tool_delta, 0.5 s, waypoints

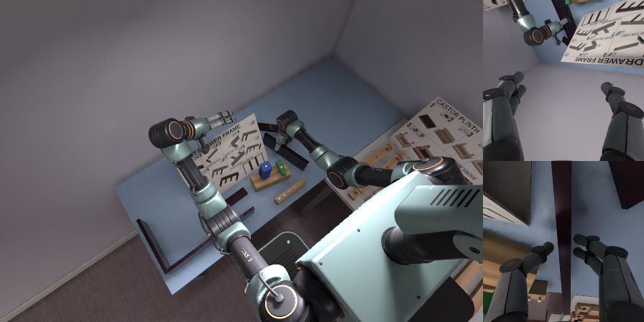R 213 1117 582, 4 100 -1, 62 -2 79, 30, tips 0 -24 145, 12 23 147, -12 23 147. L -81 733 461, 48 69 54, -76 64 -14, 119, tips 0 69 145, 12 -67 147, -12 -68 147. Base. Camera 1195, 1 91 41, 100 -1 0

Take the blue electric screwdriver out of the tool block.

R499500484500500500506t500496500i500502500m500503500 L504518506495499498477t500488500i500513500m500512500 B501500500
